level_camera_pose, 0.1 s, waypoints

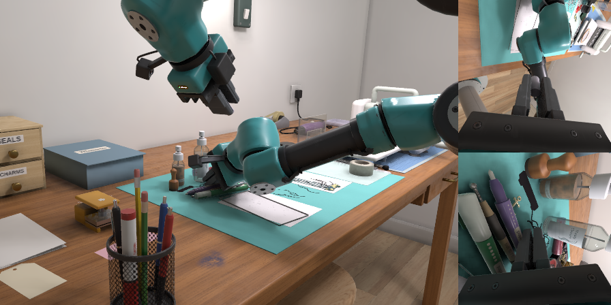R -31 301 928, -51 64 58, -42 -77 48, 3. L -7 82 667, 45 72 53, 40 -69 60, 14. Camera 322, 1 24 97, 100 -3 0
R492575482449564558458423548003 L498521417545572553540431560014

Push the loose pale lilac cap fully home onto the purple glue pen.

R495574478455573551452432555007 L498521417545572553540431560009
